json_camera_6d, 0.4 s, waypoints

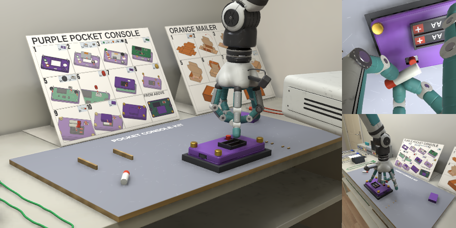R 156 19 1311, -2 97 26, -92 -12 38, 11, tips 0 -15 132, 95 -31 143, 8 11 133, -7 11 132, -89 -29 145. Base. Camera 424, 2 -97 -25
{"arm": {"position": [0.156, 0.019, 1.311], "rotation": [-0.396, 0.229, -0.890, -0.918, -0.120, 0.378], "gripper": 0.011, "thumb": [0.000, -0.015, 0.132], "index": [0.095, -0.031, 0.143], "middle": [0.008, 0.011, 0.133], "ring": [-0.007, 0.011, 0.132], "little": [-0.089, -0.029, 0.145]}, "base": [0.000, 0.000, 0.000]}

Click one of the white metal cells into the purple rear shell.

{"arm": {"position": [0.154, 0.055, 1.251], "rotation": [-0.682, 0.167, -0.712, -0.731, -0.187, 0.656], "gripper": 0.000, "thumb": [0.000, -0.010, 0.129], "index": [0.100, -0.033, 0.140], "middle": [0.006, 0.008, 0.130], "ring": [-0.007, 0.009, 0.130], "little": [-0.089, -0.029, 0.145]}, "base": [0.000, 0.000, 0.000]}
